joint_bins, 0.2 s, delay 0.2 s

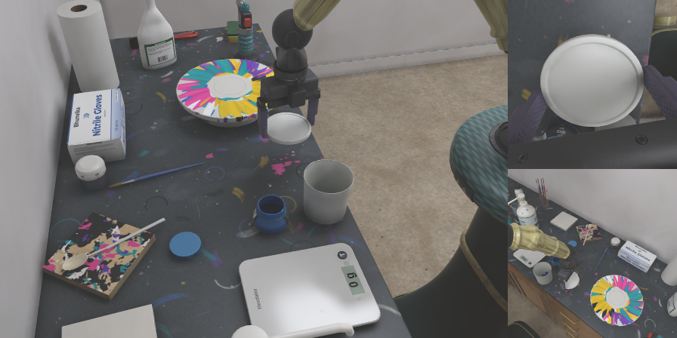R joints 42 37 18 110 -18 36 -114, 464 -230 990, 0 0 -100, -98 -18 0, 104. Torso joints 744. Camera 701 556 1622, -15 -72 -68, -98 21 -1

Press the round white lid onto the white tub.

115 115 130 146 130 123 145 218 128
